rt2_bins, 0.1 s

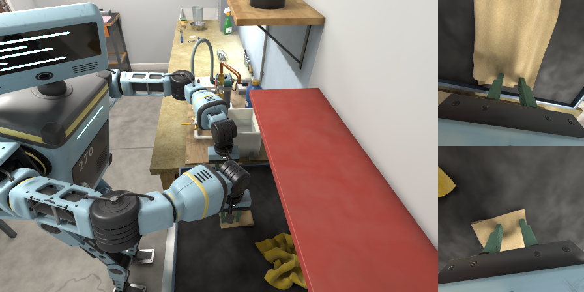R 588 -141 14, -1 0 -100, -98 -19 1, 36. L 549 58 14, 0 0 -100, -99 -16 0, 31. Base. Camera 590 -599 746, -6 74 -67, 100 9 0

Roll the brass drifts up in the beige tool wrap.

0 128 128 127 128 128 128 171 128 128 127 128 128 128 183 128 128 128
